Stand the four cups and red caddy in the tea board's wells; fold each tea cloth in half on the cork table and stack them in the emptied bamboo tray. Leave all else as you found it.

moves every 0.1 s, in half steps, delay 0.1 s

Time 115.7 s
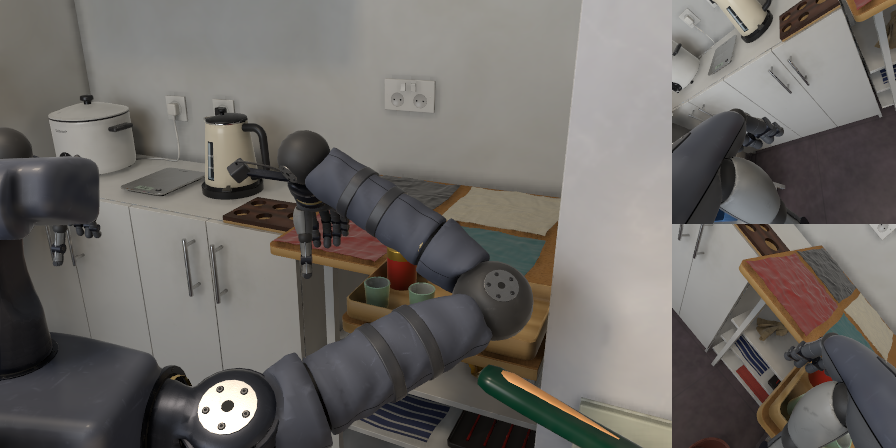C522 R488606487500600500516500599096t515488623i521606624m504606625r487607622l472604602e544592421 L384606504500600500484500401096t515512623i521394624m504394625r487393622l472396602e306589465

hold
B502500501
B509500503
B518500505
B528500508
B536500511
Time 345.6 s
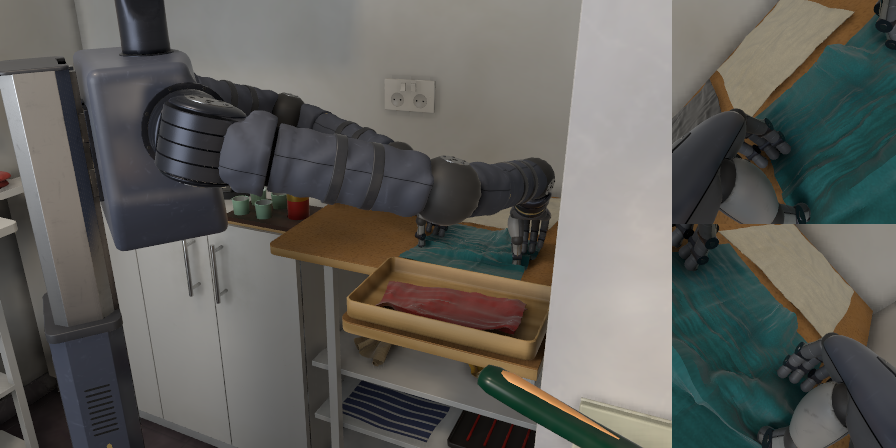C522 R587635543500600500529500596053t515513624i521579625m504583625r487578621l473580610e536570458 L547635569501600501435501424054t515488624i521421625m504418625r488422622l472420609e470573602

Rt503541488i500480496m501487498r500497500l500498500 Lt504457487i500519496m500513497r500502500l500502500
Rt503530489i500480496m501486498r500493500l500494500 Lt504466488i499517496m500514498r500506500l500507500
R500512494t502514495i499485497m500486499r500491500l500491500 L498510500t501485494i499512497m500514498r500509500l500509500
R498512492t500501501i500493499r500491500l500491500 Lt500499501i500506499m500511499r500509500l500509500
Rt499495504i500495500m500492500r500492500l500492500 Lt499505504i500504500m500506501r500508500l500507500
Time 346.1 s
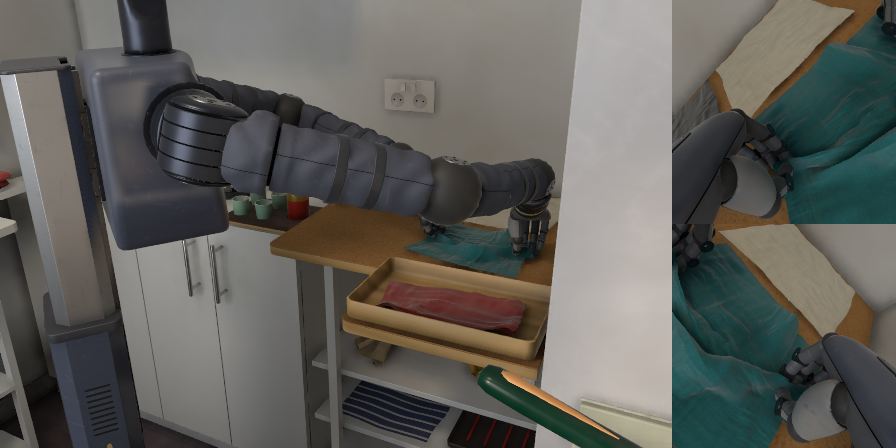C522 R587635543500600501529500596000t517550616i521563623m504566623r487568622l472570610e536570458 L548635570501600501435501424000t518450616i520437623m504435622r488431622l472430610e470573602

Rt499491505i500496500m500497501r500493500l500493500 Lt498509506i500503501r500506500l500506500
Rt499489505i500497500r500495500 L498510498t498511506i500501501r500505500l500505500
Rt499491504i500498500r500496500l500496500 Lt499508503m500500501r500504500l500504500
Rt499485504i500505501m500504501r500503500l500503500 Lt499514503i500496501m500497501r500498500l500498500
Rt499483503i500511501m500510501r500510500l501509500 Lt499518503i501489502m500489502r500490500l501491500
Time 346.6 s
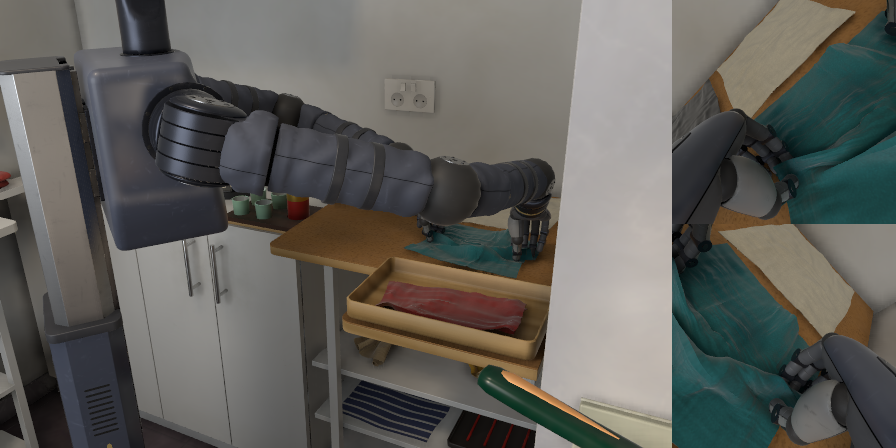C522 R587635543499600501529499596013t516536622i521563624m504564624r487561622l472563610e536570458 L548635570501600501435502424011t515463622i521437624m504437624r488438622l472436610e470573602

Rt499484502i500513501m500511501r500510500 Lt500519502i501487501m500488501
Rt499483502i500513502m500511502r500507500l500508500 Lt500519502i501487502m500488502r500493500l500493500
Rt499484502r500503500 Lt500518501i500489501m500492501
R502516498t500485501i501508501 Lt500516501i500492501
Rt500488501 Lt500514501m500496501
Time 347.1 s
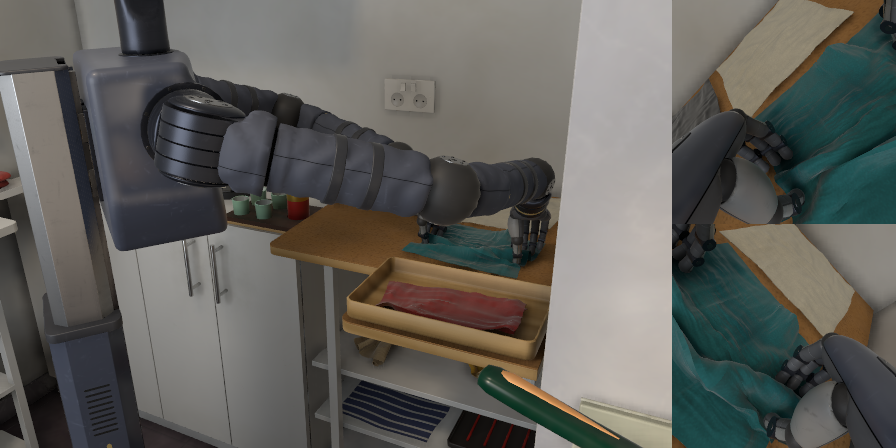C522 R587635543499600500529500596035t515523624i521572625m504573625r487572622l472575610e536570458 L547635569501600501435501424038t515479623i521427625m504425625r488428622l472426610e470573602

Ri501507501
Lm500498501
Lt500508501i500496500
Ri500504500 Li500497500m500499501
R500514498t500494501m500503501 L500512500i500498500
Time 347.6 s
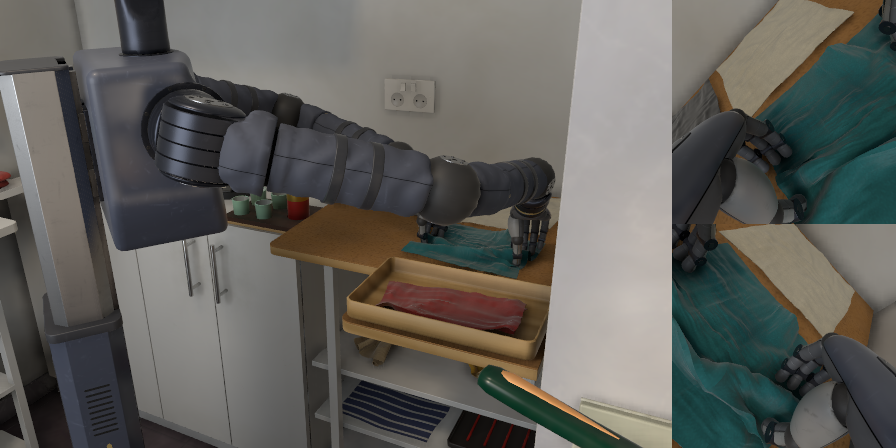C522 R587635543499600500529500596039t515520624i521574625m504574625r487572622l472575610e536570458 L548635569501600501435501424042t515481624i521423625m504426625r488428622l472426610e470573602

R500512498 L498510500t500506502i500500501m500500502
Ri500502501m500502502 L498508500i500501501
R500510496t500495501i500500501 L498506500t500505501i500502500
R500508496t500496501 Lt500504500i500504499m500499500
Rt500499500i500499500 Lt499502500
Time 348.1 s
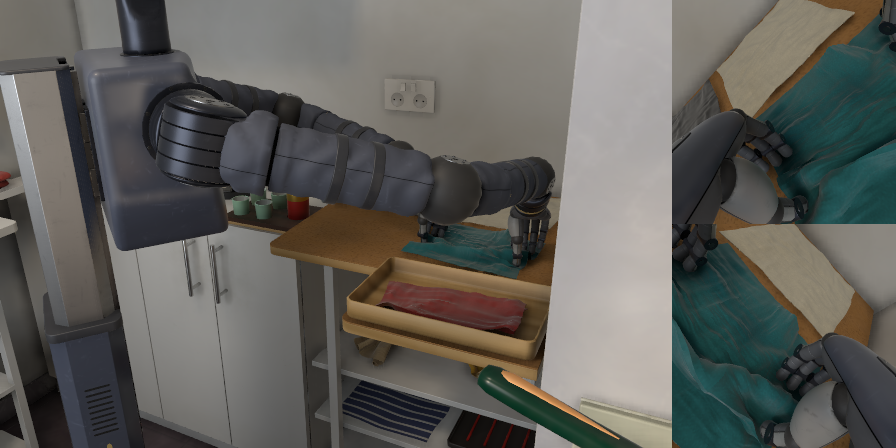C522 R587634543499600500529500596044t515516625i521576626m504574626r487572622l472575610e536570458 L548634570501600501435501424043t515484625i521426626m504427626r488428622l472426610e470573602

R502508498i500498500m500501501 L498506500
Rt500501500i500497499 Lt500499500i500501500m500501500
R500506498t500502500i500497499
Rt500503500m500501500 L498504500t499498500
Rt500504500i500499500 Lt499497500
Rt500504499m500499500 Lt499497500m499502499
Lt499496499
Rt500504499 Lm500502499
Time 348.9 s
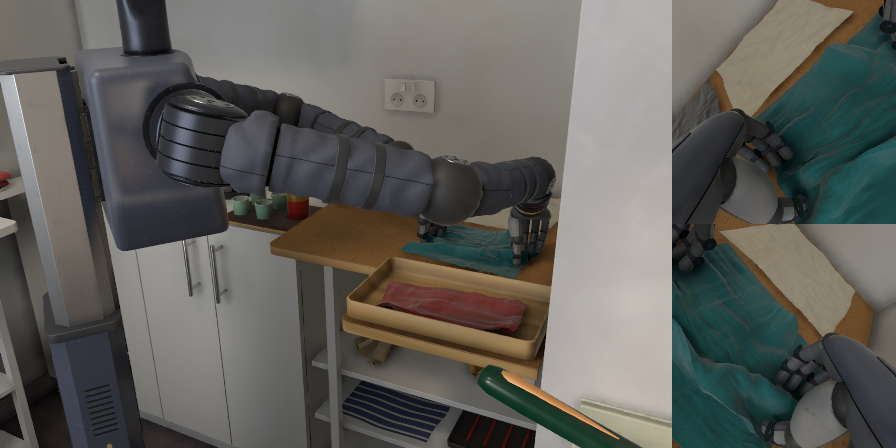C522 R587635543499600500529500596037t515521624i521572625m504574626r487572622l472575610e536570458 L547634569500600501435501424039t515481625i521428625m503428625r488428622l472426610e470573602

Rt500501500 Lt499496499
Rm500498500 L502504502
Lt500496499
Lm500499500
Rm499497499
Lt500497500
hold
R500506498m500498500 L500504500
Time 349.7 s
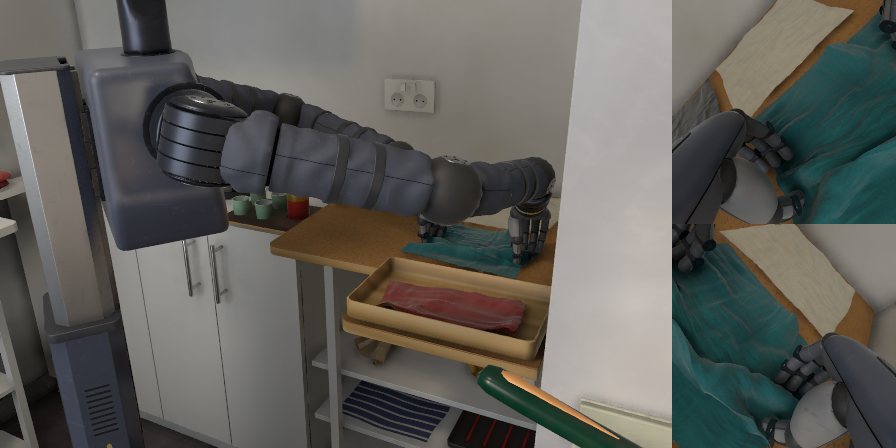C522 R587635543499600500529500596035t515522624i521572625m504571625r487572622l472575610e536570458 L547635569500600501435501424034t515477624i521428625m504428625r488428622l472426610e470573602

Rt500499500 Lt500499500
hold
Rm501499500 L500502500
Lt500500501i500499500
R500508498
L500504500t501501500
R500506498
Lt500502500
Rt499499500 L502502500
Rm500501500 Lt500502500
Lt500502500
Lt501502500
L500502500
Rm500501501 Lt501503500
Rt499498501i499500500 Li500501500
hold
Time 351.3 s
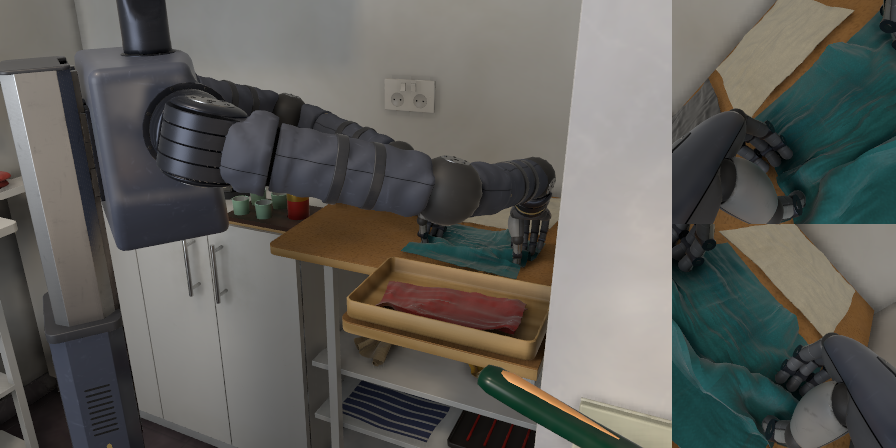C522 R587635543499600500529500596035t515522625i521572625m504571625r487572622l472575610e536570458 L547635569500600501435501424036t515479624i521428625m504428625r488428622l472426610e470573602

L500504500t500502501
Rt499498500
Ri501500500
R500504498m500502501
L500502500
R500506498
hold
Rm500502500 L500504500
Lt499502500
hold
R500504498t500499500
Rm500502501
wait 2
R500506498500500500500
R500508498502500500500 L500506500502500498500
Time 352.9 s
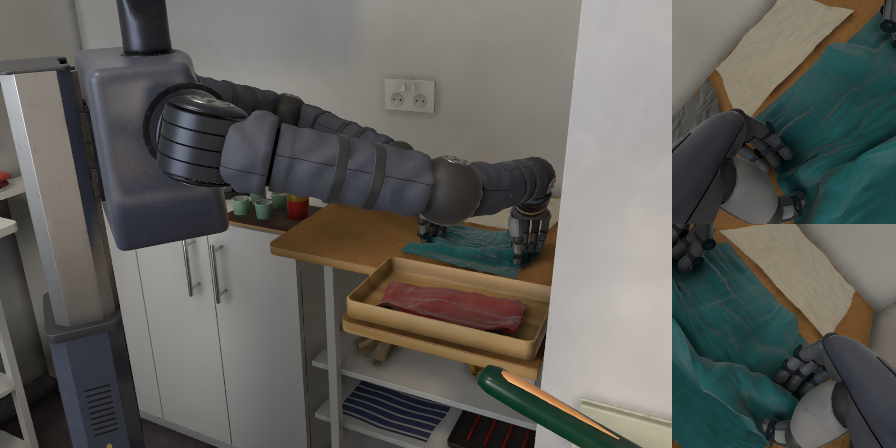C522 R587635543499600500529501596036t515521624i521572625m504572625r487572622l472575610e536570457 L547635569500600501435501424035t515478624i521428625m504428625r488428622l472426610e470573602

R500508498502500500500
L500508500
R502510500t501499500
R502510500500500500500
Lt500503500
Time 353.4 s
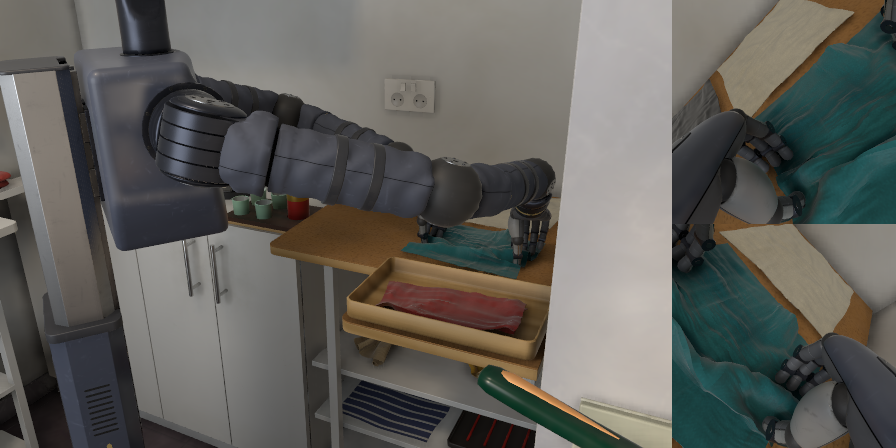C522 R587635543500600501529499596036t515521624i521572625m504572625r487572622l472575610e536570457 L547635569501600501435502424035t515478624i521429625m504428625r488428622l472426610e470573602

Lt500503501
Rt501500500
Lt500504501
hold
R502502500 L502502500500500500500
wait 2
Rt500501500
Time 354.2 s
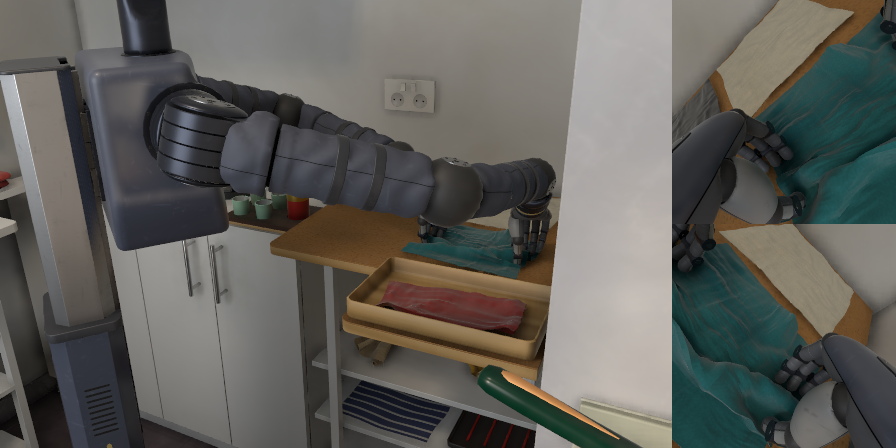C522 R587635543500600501529499596036t515521624i521572625m504572625r487572622l472575610e536570457 L548635569501600501435501424036t515479625i521429625m504428625r488428622l472426610e470573602

hold
R500500500 L500500500
hold
Rm499501500
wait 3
Lt501502500
Lt501501500
Rm501500500
R500500500 L500500500
Lt501500499
Rt499501501m500499500
Lt501499500
Lt500499500
hold
